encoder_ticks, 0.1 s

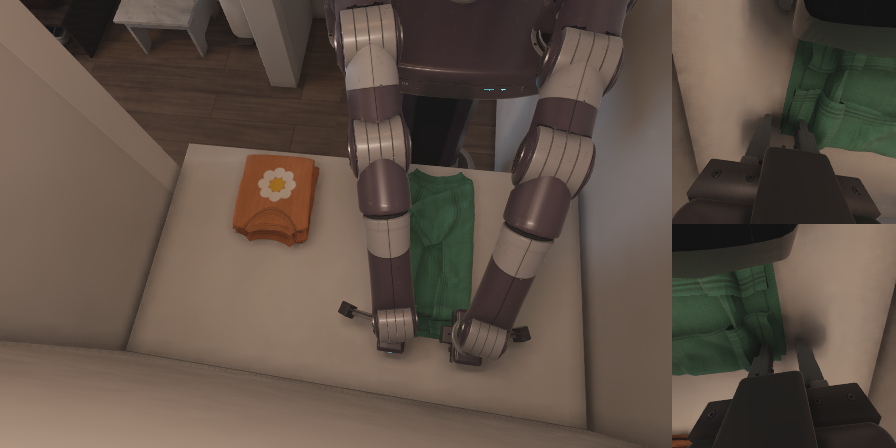R joints -13 80 15 32 1 55 -78, 587 -70 15, -4 0 -100, 100 0 -4, 35. L joints -13 90 -9 48 1 53 -77, 588 66 15, -5 0 -100, -100 0 5, 34. Torso joints 772. Base. Camera 677 -88 916, -32 -14 -94, -15 98 -9
1905,2962,2218,2409,2054,2676,1162,35,1902,3076,1948,2594,2057,2650,1166,34,772,0,0,2048

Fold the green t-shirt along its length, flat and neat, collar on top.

1904,2962,2221,2412,2052,2673,1164,35,1902,3074,1951,2600,2057,2643,1167,34,771,0,0,2048
